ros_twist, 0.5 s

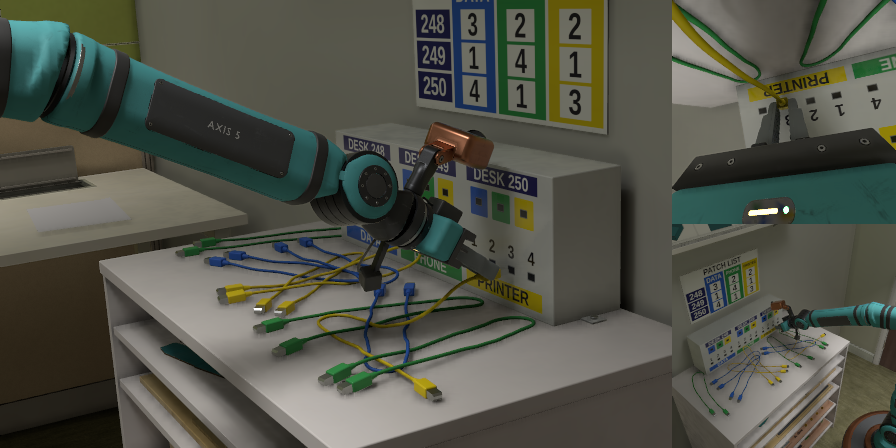R 799 -197 67, 78 -24 -58, 29 96 0, 13. Camera -194 -963 436, 67 70 -24, 71 -70 -6

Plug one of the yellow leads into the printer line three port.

twist: {linear: {x: 0.020, y: -0.008, z: -0.002}, angular: {x: -0.01, y: 0.02, z: 0.00}}
gripper: {position: 0.000}
